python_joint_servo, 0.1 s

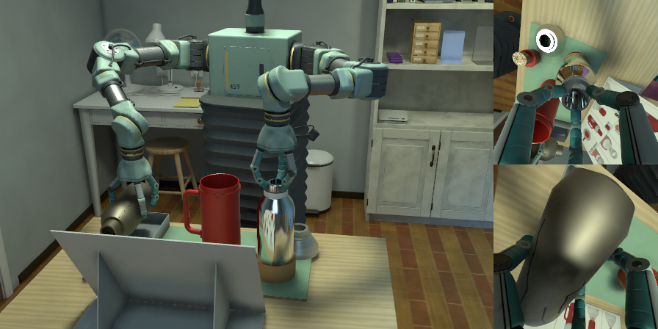R joints 99 23 -125 81 124 -71 -29, 567 -158 131, 0 0 -100, -19 98 0, 96, tips 0 -74 145, 36 31 147, -36 31 147. L joints 93 38 -88 83 -126 115 67, 570 247 265, 0 0 -100, 49 87 0, 38, tips 0 27 146, 23 -13 146, -24 -14 146. Torso joints 440. Base. Camera 1710 600 778, -87 -33 -36, -35 94 -1
right.servo_j([1.720, 0.394, -2.177, 1.412, 2.157, -1.240, -0.503])
right.gripper.move(0.096)
right.move_thumb(0.000, -0.074, 0.145)
right.move_index(0.036, 0.031, 0.147)
right.move_middle(-0.036, 0.031, 0.147)
left.servo_j([1.628, 0.671, -1.539, 1.446, -2.203, 2.010, 1.166])
left.gripper.move(0.038)
left.move_thumb(0.000, 0.027, 0.146)
left.move_index(0.023, -0.013, 0.146)
left.move_middle(-0.024, -0.014, 0.146)
torso.move(0.440)
base.move(0.000, 0.000, 0.000)

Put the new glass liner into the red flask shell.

right.servo_j([1.718, 0.393, -2.179, 1.416, 2.148, -1.235, -0.497])
right.gripper.move(0.081)
right.move_thumb(0.000, -0.037, 0.147)
right.move_index(0.020, 0.006, 0.142)
right.move_middle(-0.016, 0.002, 0.138)
left.servo_j([1.637, 0.672, -1.539, 1.448, -2.200, 2.018, 1.163])
left.gripper.move(0.022)
left.move_thumb(0.000, 0.001, 0.133)
left.move_index(-0.008, 0.005, 0.126)
left.move_middle(0.008, 0.004, 0.126)
